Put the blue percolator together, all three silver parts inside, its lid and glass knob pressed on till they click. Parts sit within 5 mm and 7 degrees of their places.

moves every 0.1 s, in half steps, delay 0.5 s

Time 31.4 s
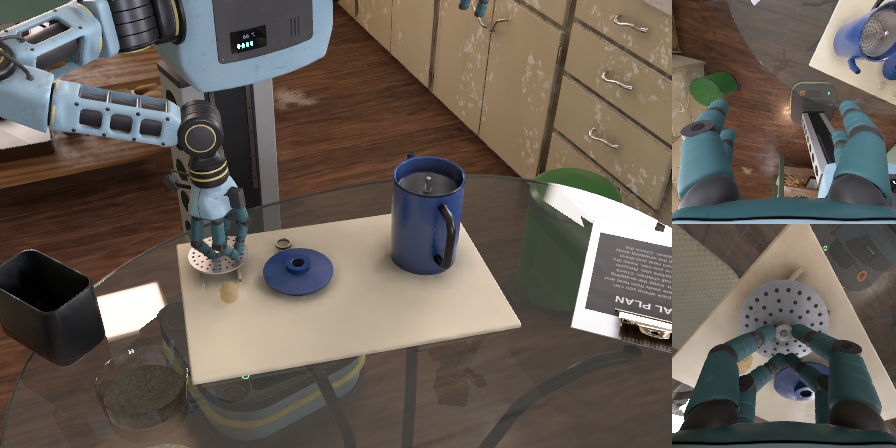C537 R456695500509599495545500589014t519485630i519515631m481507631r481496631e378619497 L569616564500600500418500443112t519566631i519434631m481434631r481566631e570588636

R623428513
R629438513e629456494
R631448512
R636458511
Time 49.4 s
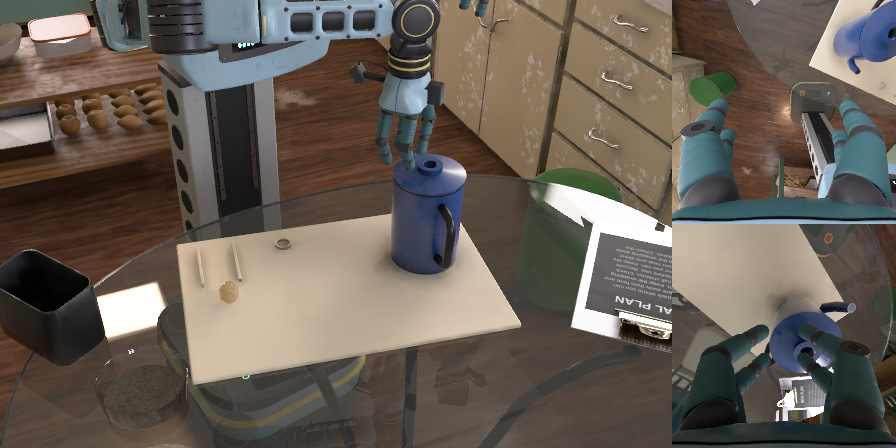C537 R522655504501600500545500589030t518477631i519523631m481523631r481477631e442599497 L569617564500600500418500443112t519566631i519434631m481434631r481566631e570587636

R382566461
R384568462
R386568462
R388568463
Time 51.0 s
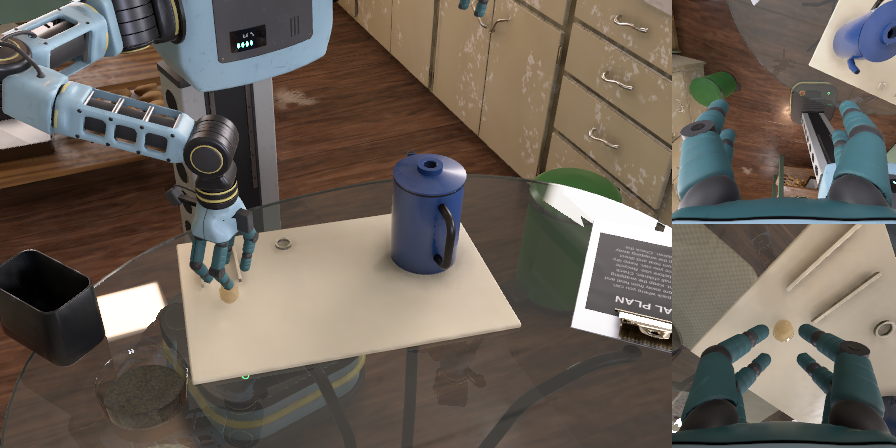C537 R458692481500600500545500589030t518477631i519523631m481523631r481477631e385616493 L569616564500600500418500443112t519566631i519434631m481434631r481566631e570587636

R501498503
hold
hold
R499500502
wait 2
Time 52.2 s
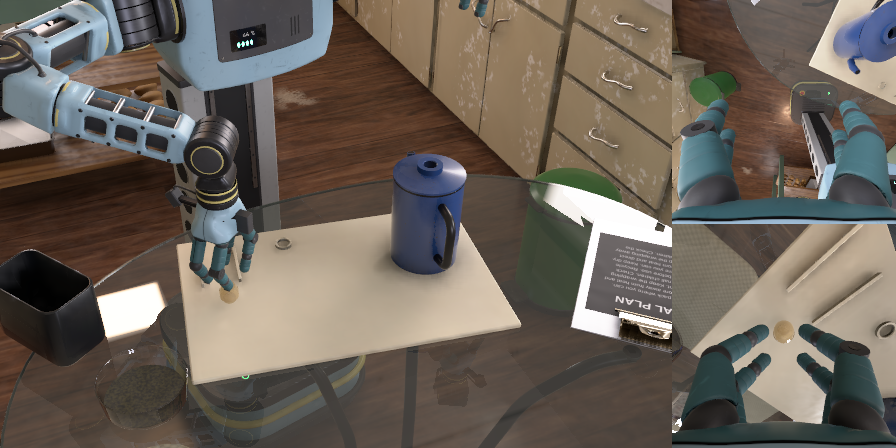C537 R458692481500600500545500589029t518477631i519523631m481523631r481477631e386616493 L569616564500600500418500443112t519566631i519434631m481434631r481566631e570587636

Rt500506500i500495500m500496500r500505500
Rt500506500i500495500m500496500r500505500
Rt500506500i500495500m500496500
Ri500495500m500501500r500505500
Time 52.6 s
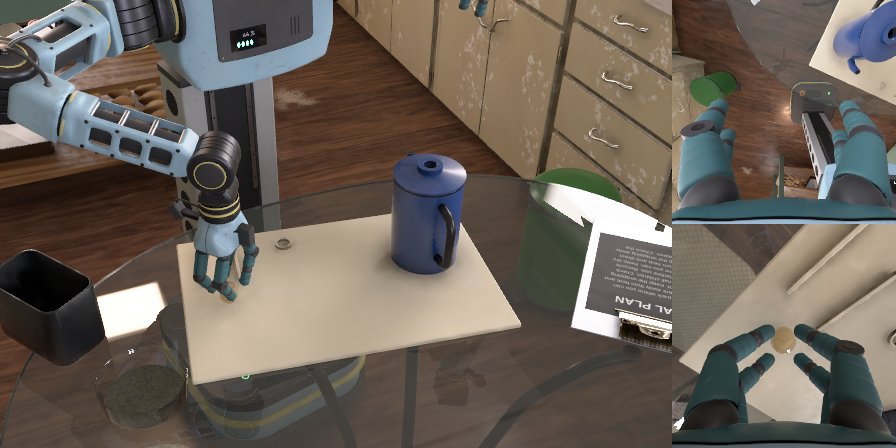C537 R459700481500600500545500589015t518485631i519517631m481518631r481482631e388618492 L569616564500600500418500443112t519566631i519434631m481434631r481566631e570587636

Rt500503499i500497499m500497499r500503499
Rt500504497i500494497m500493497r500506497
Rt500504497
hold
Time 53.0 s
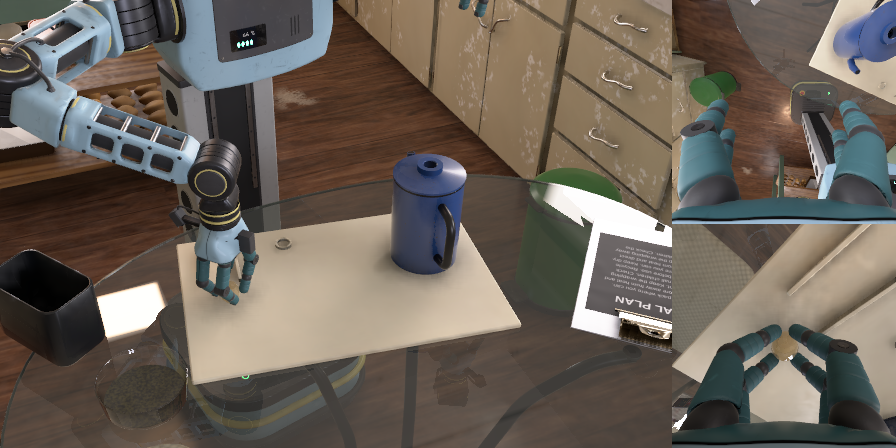C537 R458701481500600500545500589004t518491632i519512631m481514631r481487631e388618492 L569616564500600500418500443112t519566631i519434631m481434631r481566631e570587636

R501488503t500502499i500497499m500496499r500503499
R505470504
R520446509
R543428517e529470491
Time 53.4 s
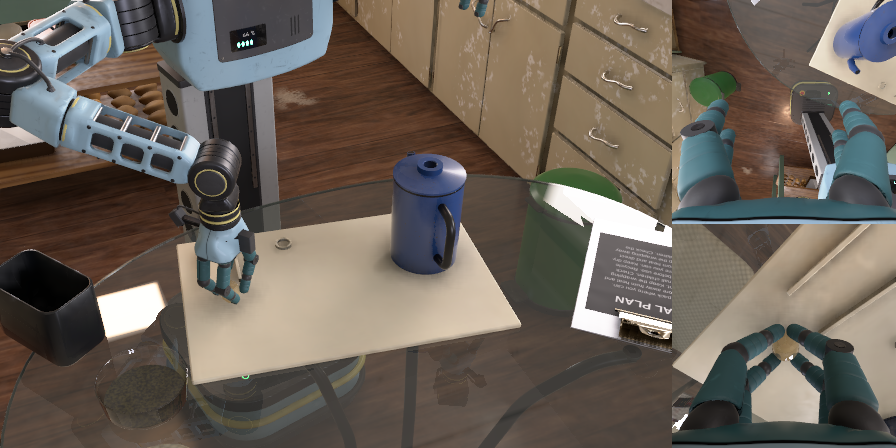C537 R459701481500600500545500589000t518494631i519510631m481514631r481489631e388618492 L569616564500600500418500443112t519566631i519434631m481434631r481566631e570587636

R567416526e552464484
R584410531i500496498m500495498r500504498e570458482
R596410535t500503499m500494498r500505498e580456483
R599412539i500495498
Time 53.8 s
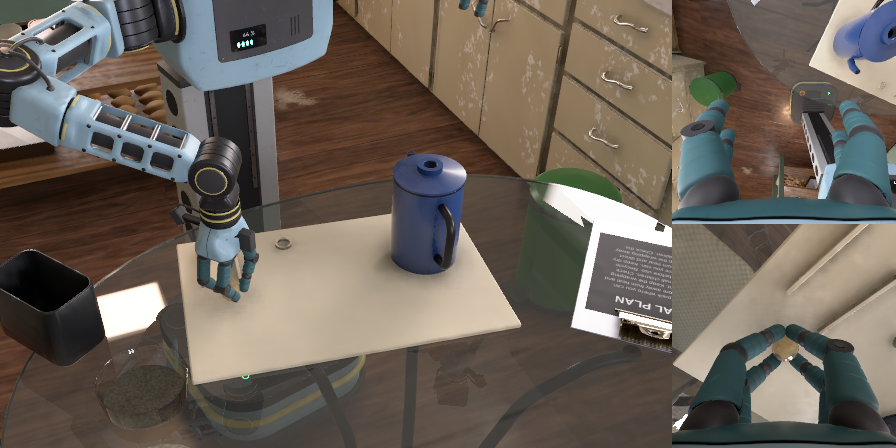C537 R459700481500600500545500589000t519494630i519509631m481514631r481489631e388618492 L569616564500600500418500443112t519566631i519434631m481434631r481566631e570587636

R603414540t500502499i500496498m500495498r500504498
R603418540r500505498
R604422541t500503499m500495498
R606424541
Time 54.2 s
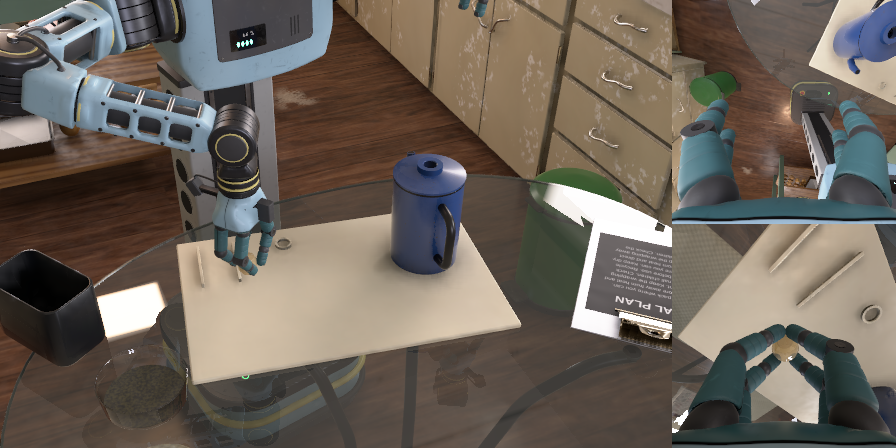C537 R468687484500600500545500589000t519494630i519509631m481513631r481489631e394613490 L569616564500600500418500443112t519566631i519434631m481434631r481566631e570587636

R608428542
R611432545
R614438544
R618444545
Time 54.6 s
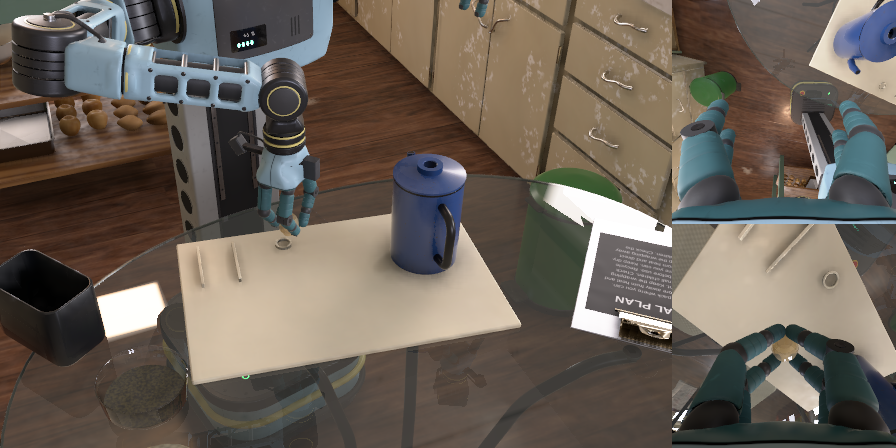C537 R485673490499600500545500589000t519494630i519509630m481513631r481489630e409606489 L569616564500600500418500443112t519566631i519434631m481434631r481566631e570587636

R618456545
R621468547499498497500
R614484544
R601498539
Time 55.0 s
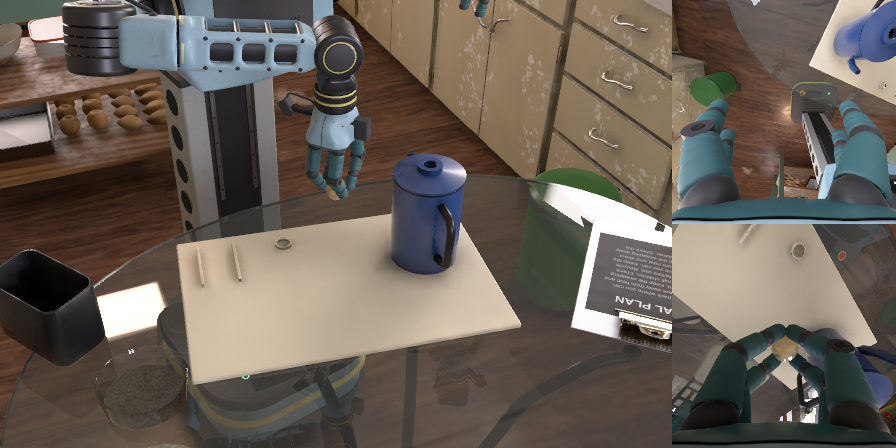C537 R505660498499600500545500589000t519495630i519509630m481513630r481489630e431600492 L569617564500600500418500443112t519566631i519434631m481434631r481566631e570587636

R573508528
R541508516
hold
Rt499502499m500496499r500504499
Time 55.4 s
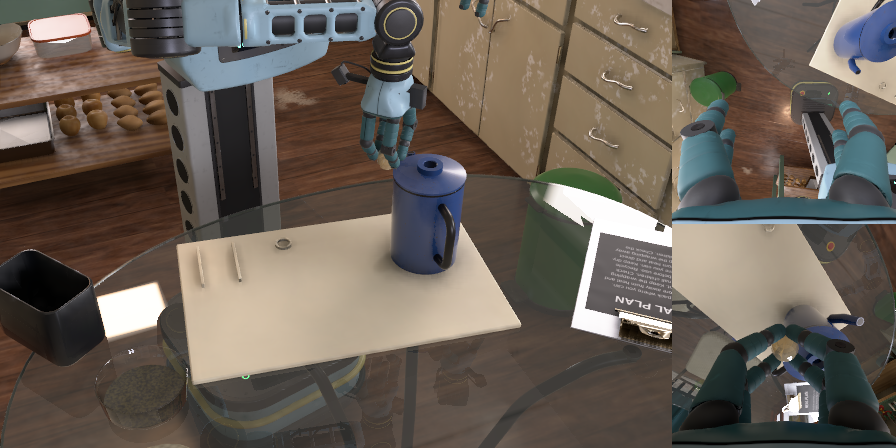C537 R525653505499600501545500589000t519495630i519509630m481513630r481489630e451599502 L569617564500600500418500443112t519566631i519434631m481434631r481566631e570587636

Rt499501499i500497499r500503499
hold
Rm500496499
hold
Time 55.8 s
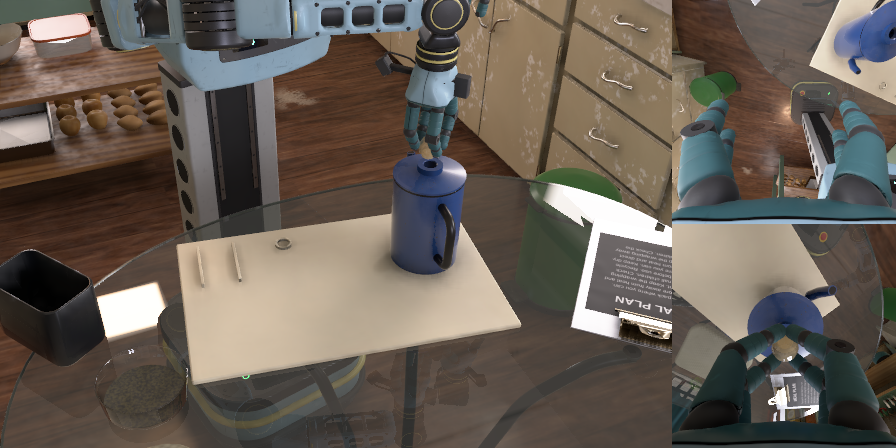C537 R537653510499600500544500590000t519495630i519509630m481513630r481489630e460601508 L569617564500600500418500443112t519566631i519434631m481434631r481566631e570587636

R496498499
R494498498
hold
hold
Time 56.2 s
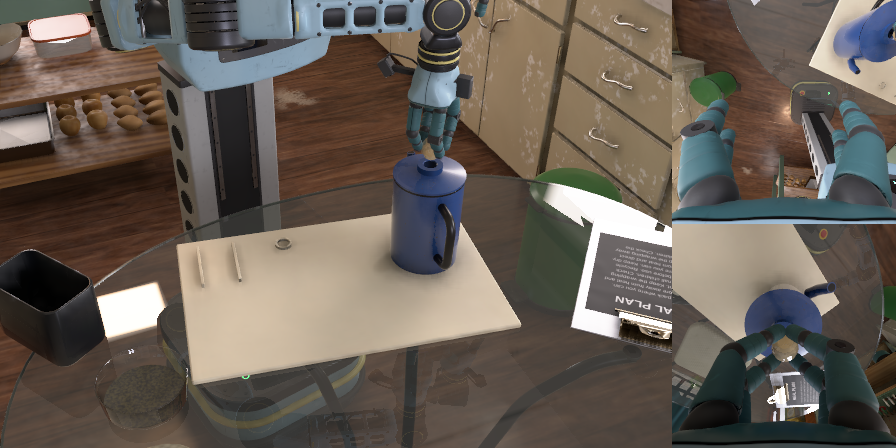C537 R537654510500600500544500590000t519494630i519509630m481513631r481489631e460601508 L569617564500600500418500443112t519566631i519434631m481434631r481566631e570587636

hold
R498504499
R498510499
R498516499
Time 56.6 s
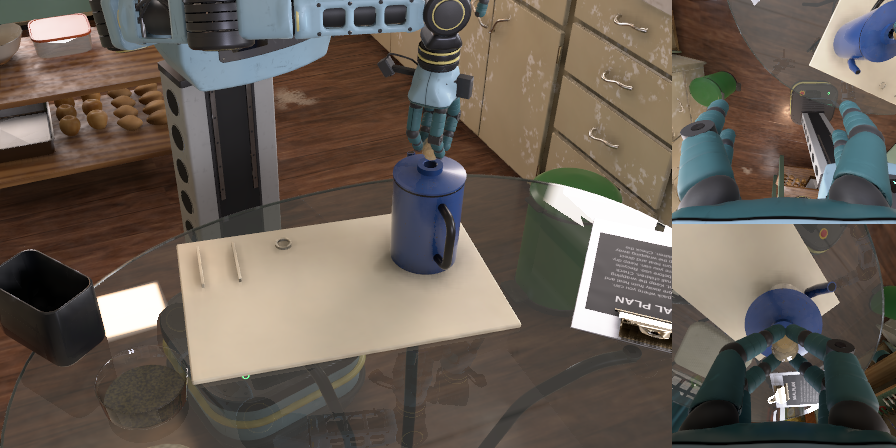C537 R537654510500600500544500590000t519494630i519509630m481513631r481489631e460601508 L569617564500600500418500443112t519566631i519434631m481434631r481566631e570587636

R496518501
R496518501
R496516501
R497510501
hold
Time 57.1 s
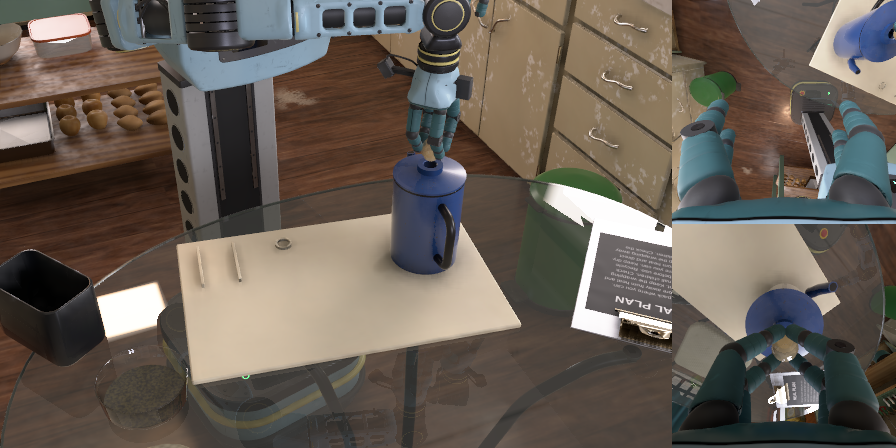C537 R537654510500600500544500590000t519494630i519509630m481513631r481489631e460601508 L569617564500600500418500443112t519566631i519434631m481434631r481566631e570587636

hold
hold
hold
Rt500499500i500500499m500498499r500501499
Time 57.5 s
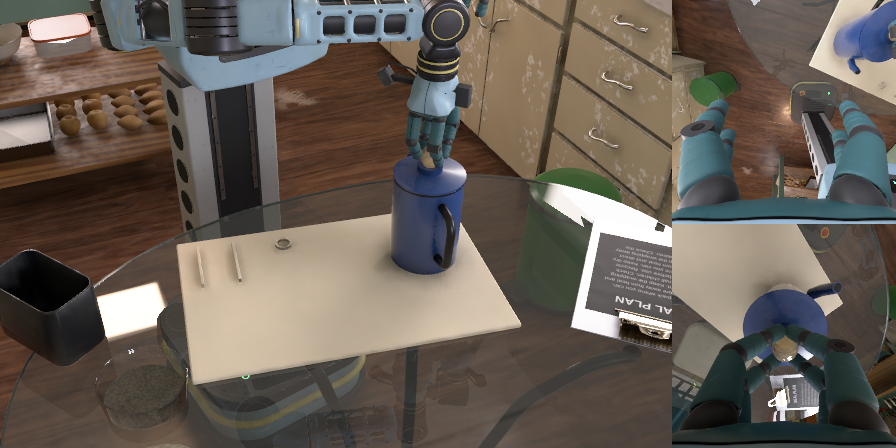C537 R537657509500600500544500590000t519494630i519509630m481513631r481489631e460603507 L569617564500600500418500443112t519566631i519434631m481434631r481566631e570587636

Rt500493501i500504501m500501500r500498500
Rt500490501i500507501m500503500r500495500
Rt500490500i500508501m500504500
Rt500493500i500507500r500496500
Rt500498500i500503500
R496498501
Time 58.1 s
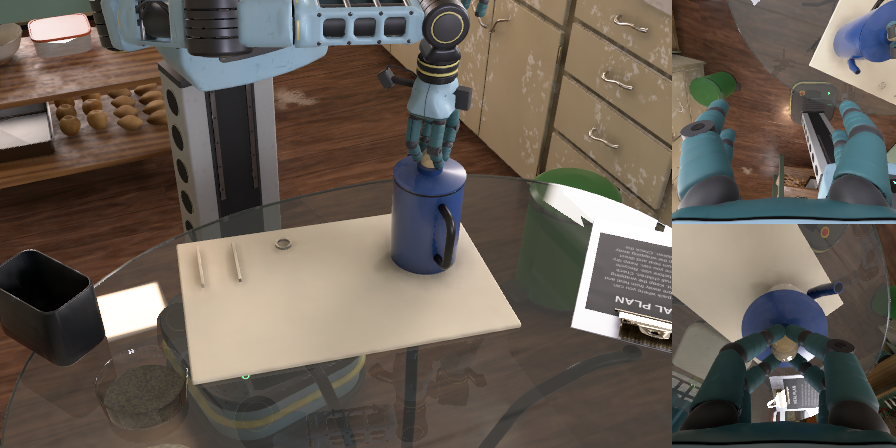C537 R537658509500600500544500590000t519493630i519509630m481513631r481488631e460603507 L569617564500600500418500443112t519566631i519434631m481434631r481566631e570587636

R496496501i500499500
R497488501
R497482501
R497482501
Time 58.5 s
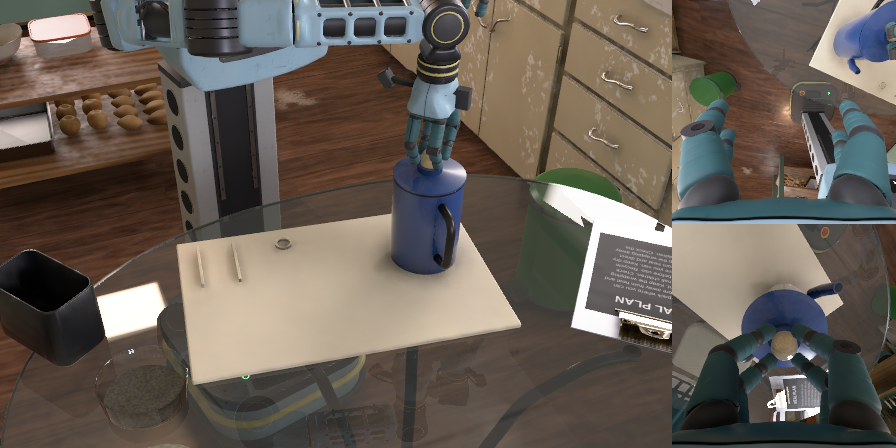C537 R537658509500600500544500590016t519483631i519516631m481516631r481484631e460603507 L569617564500600500418500443112t519566631i519434631m481434631r481566631e570587636

hold
hold
hold
hold
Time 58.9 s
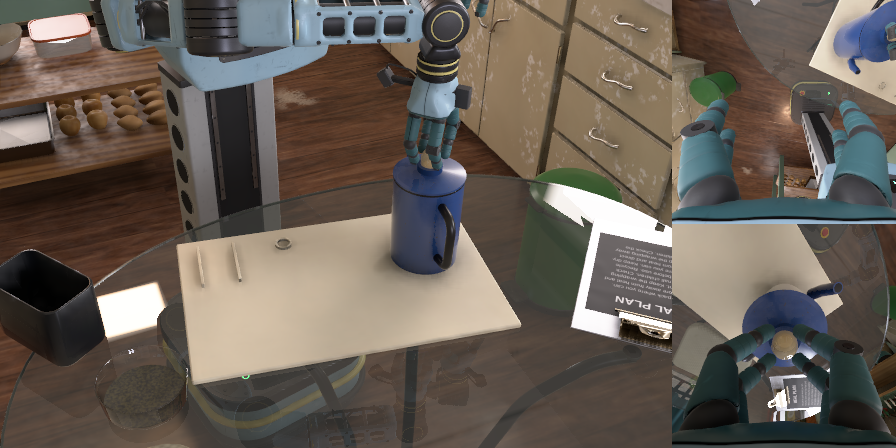C537 R537657509500600500544500590017t519483631i519517631m481517631r481483631e460602508 L569617564500600500418500443112t519566631i519434631m481434631r481566631e570587636

R496500501t500505500i500496500m500496500r500504500
R496502501
Rt500505500i500496500m500496500
R498502499t500505500i500496500m500496500r500504500
R498504499t500505500i500496500m500496500r500504500
R497506501t500505500i500496500m500496500r500504500
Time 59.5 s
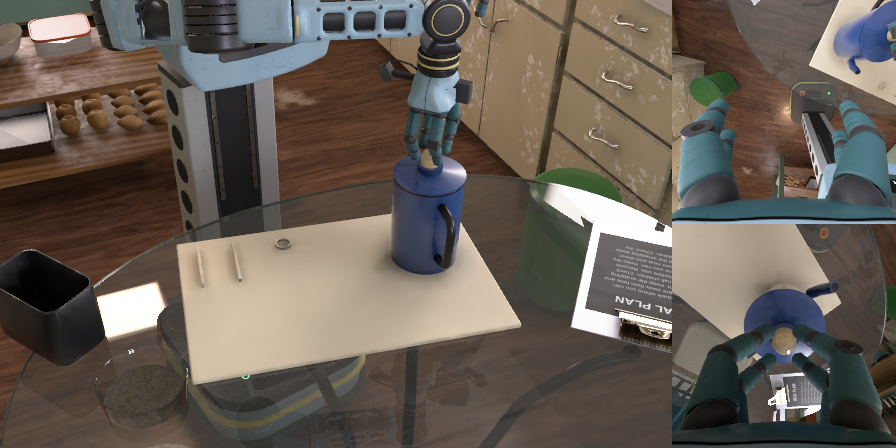C537 R537655510500600500544500590017t519483631i519517631m481517631r481483631e460602508 L569617564500600500418500443112t519566631i519434631m481434631r481566631e570587636

R497510501t500505500i500496500m500496500r500504500
R496512501i500496500m500501500r500504500
R496516501i500496500m500501500r500499500
R497518501t500503499i500497499m500497499r500503499
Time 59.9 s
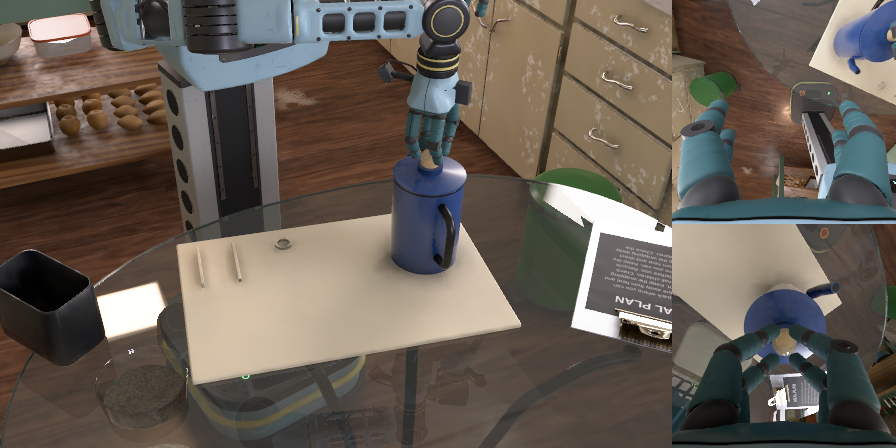C537 R537656509500600500544500590007t519489631i519512631m481513631r481487631e460602508 L569617564500600500418500443112t519566631i519434631m481434631r481566631e570587636

R497518501t500507497i500490495m500489496r500510496
R497514501t499511494i500483491m500482492r500517492
R496500501t499513493i500481490m500481491r500519491
R496490501
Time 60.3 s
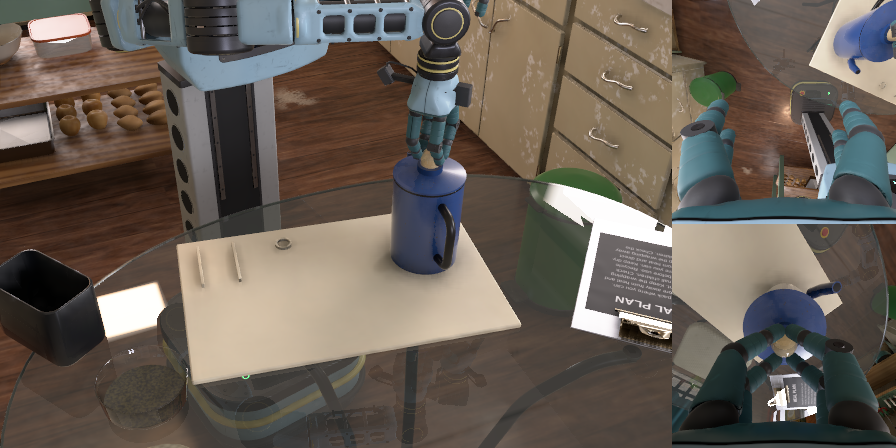C537 R537657509500600500544500590000t519494631i519509631m481510631r481491631e460603507 L569616564500600500418500443112t519566631i519434631m481434631r481566631e570587636

R496488501
R496488501
hold
hold
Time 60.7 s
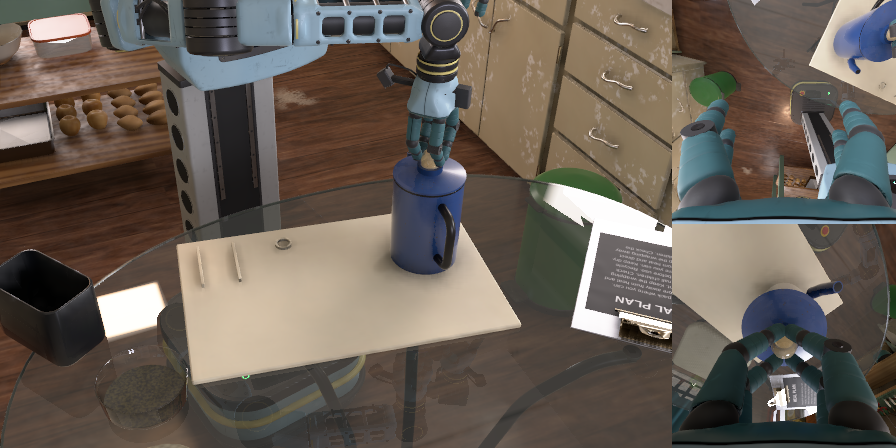C537 R537658510501600499544500590000t519495631i519507631m481508630r481492630e460603507 L569617564500600500418500443112t519566631i519434631m481434631r481566631e570587636

hold
hold
R496472501t500507496i500487493m500488494r500510494
R493446502t500491500i500504499m500505500r500494500
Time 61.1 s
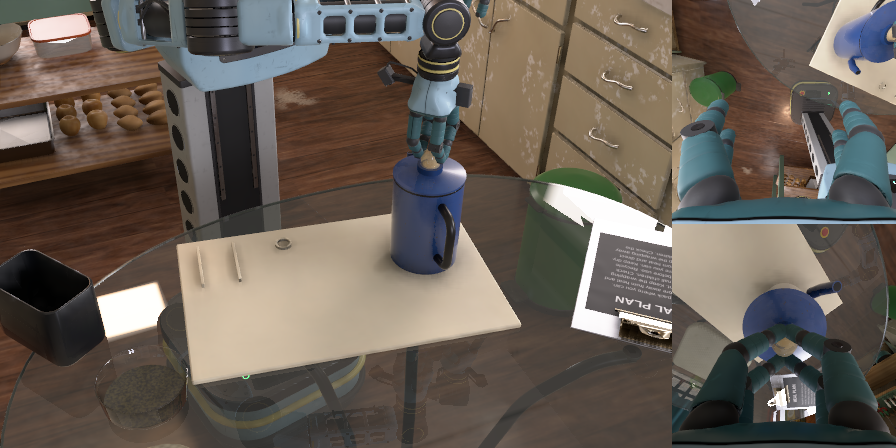C537 R537656509500600500544500590000t519496630i519507631m481506629r481495629e460602508 L569617564500600500418500443112t519566631i519434631m481434631r481566631e570587636

R480416502t500473501i500524501m500525502r500474502
R465404505t500469501i500531501m500532502r500468502
R439406506t500475500
R416418509e429448473
R401432510t500495500
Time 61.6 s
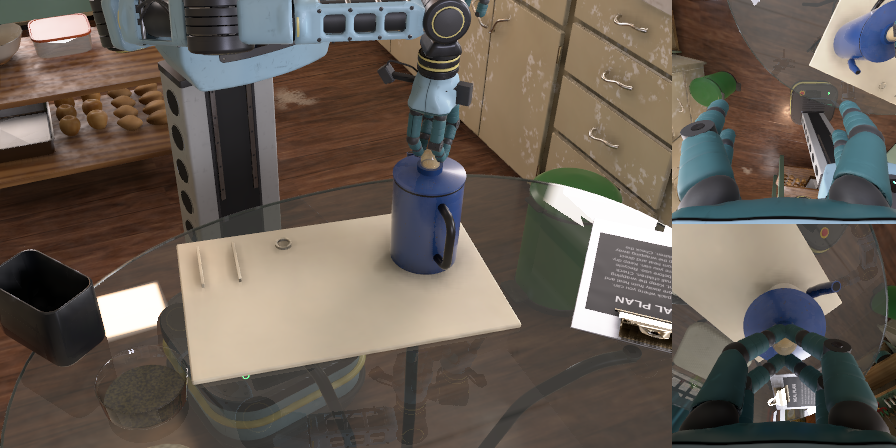C537 R537654509500600500544500590000t519496630i519507630m481506629r481495629e460601508 L569617564500600500418500443112t519566631i519434631m481434631r481566631e570587636

R397442511
R409454511
R427464509
R454478505
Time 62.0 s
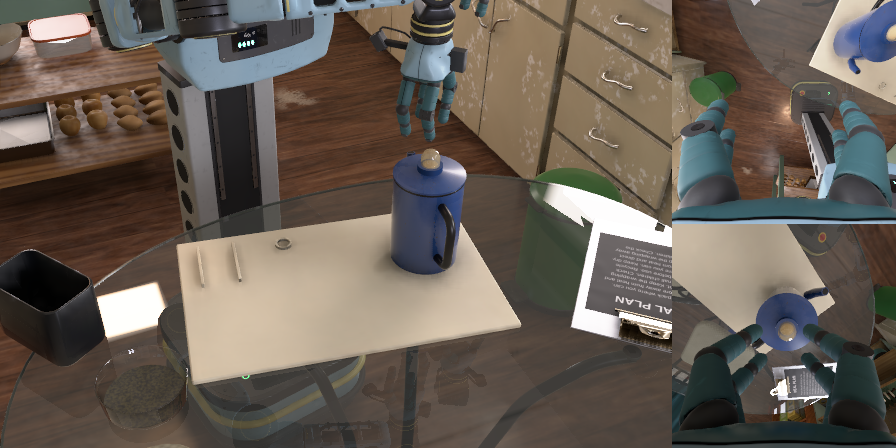C537 R531640510500600500544500590052t519465631i519534631m481534631r481466631e453593506 L569617564500600500418500443112t519566631i519434631m481434631r481566631e570587636

hold
hold
hold
hold
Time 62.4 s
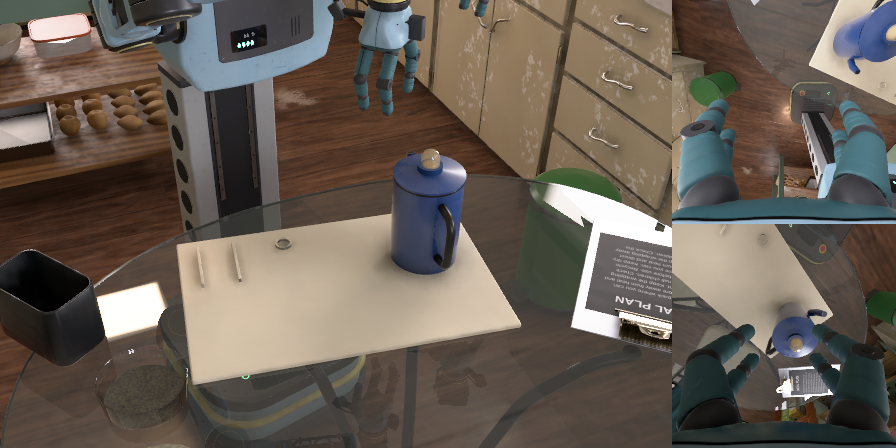C537 R516630511501600499544500590059t519462631i519537631m481538631r481462631e439587501 L569616564500600500418500443112t519566631i519434631m481434631r481566631e570587636

hold
hold
hold
R497500501
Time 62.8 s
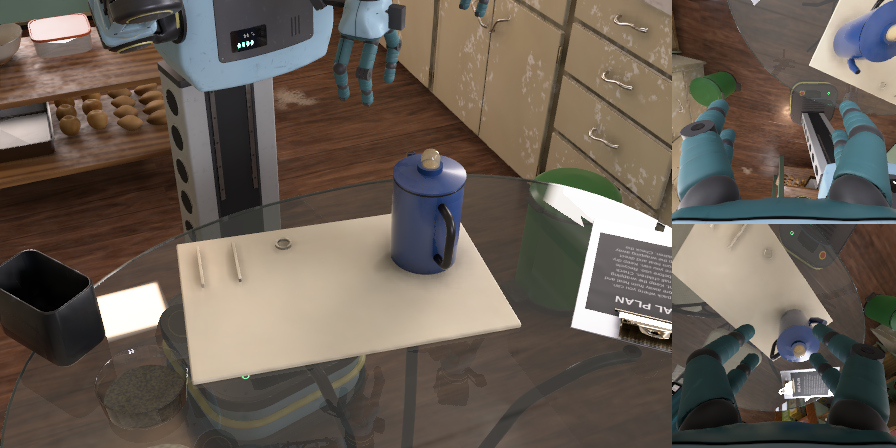C537 R512628512500600500544500590059t519462631i519537631m481538631r481462631e437587500 L569617564500600500418500443112t519566631i519434631m481434631r481566631e570587636

hold
hold
hold
hold
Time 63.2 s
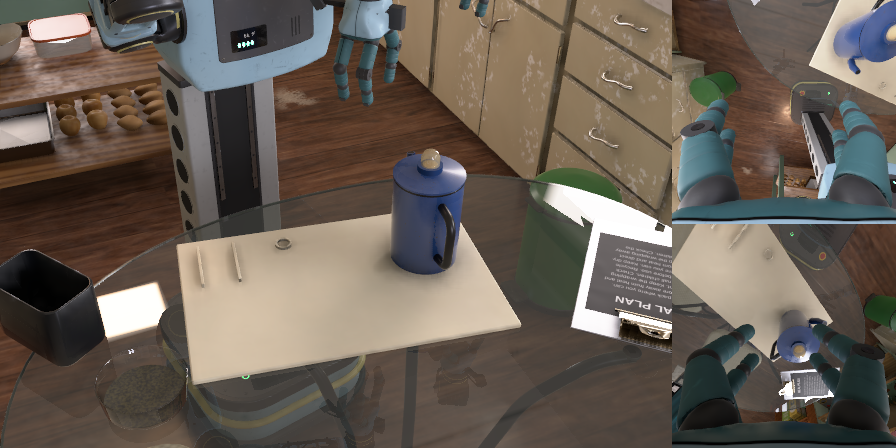C537 R512628512500600500544500590059t519462631i519537631m481538631r481462631e437587500 L569617564500600500418500443112t519566631i519434631m481434631r481566631e570587636

hold
hold
hold
hold
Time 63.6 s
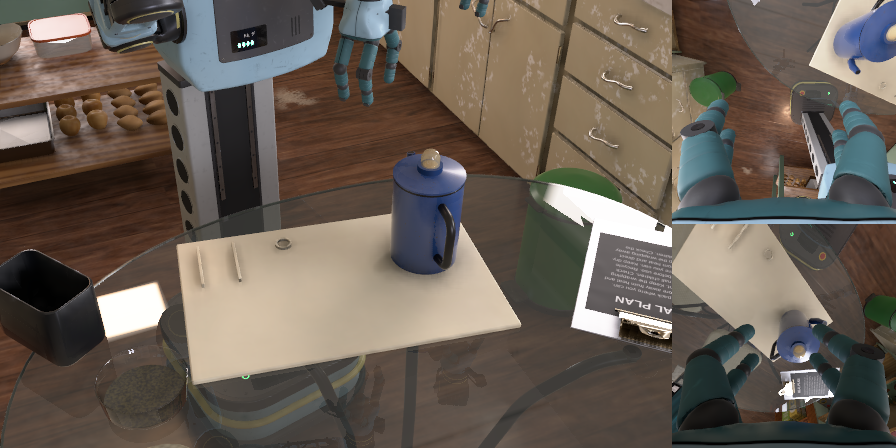C537 R512629512500600500544500590059t519462631i519537631m481538631r481462631e438587500 L569617564500600500418500443112t519566631i519434631m481434631r481566631e570587636

done
